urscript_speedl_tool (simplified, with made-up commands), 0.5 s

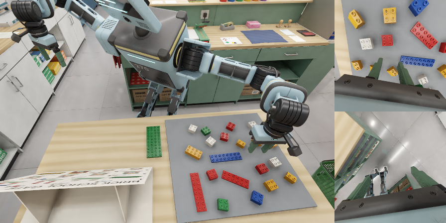R -534 405 703, 0 100 0, -87 0 49, 110. L 346 550 313, -1 100 0, -100 -1 -1, 41. Base. Camera 625, 0 73 68, 100 0 0

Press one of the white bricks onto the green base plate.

right: speedl(in_tool([0.000, 0.000, 0.000, 0.00, 0.00, 0.00]), a=5)
right: rq_move(0)
left: speedl(in_tool([0.056, -0.158, 0.029, 0.00, 0.00, 0.03]), a=5)
left: rq_move(159)
set_base([0.000, 0.000, 0.000])
